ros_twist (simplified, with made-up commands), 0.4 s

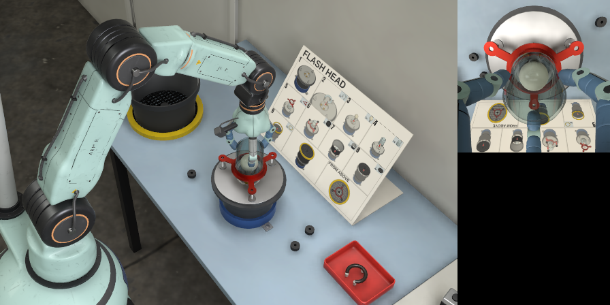R 455 -12 225, -2 -1 -100, 51 86 -2, 63, tips 0 -38 146, 34 20 146, -35 20 146. Base. Camera -181 -851 1408, 37 55 -75, 83 -56 0

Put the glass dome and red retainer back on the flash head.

twist: {linear: {x: 0.001, y: 0.001, z: -0.025}, angular: {x: 0.00, y: -0.01, z: 0.01}}
gripper: {position: 0.048}
thumb: {thumb_x: 0.000, thumb_y: 0.000, thumb_z: 0.000}
index: {index_x: 0.000, index_y: 0.000, index_z: 0.000}
middle: {middle_x: 0.000, middle_y: 0.000, middle_z: 0.000}
cmd_vel: {linear: {x: 0.000, y: 0.000}, angular: {z: 0.000}}
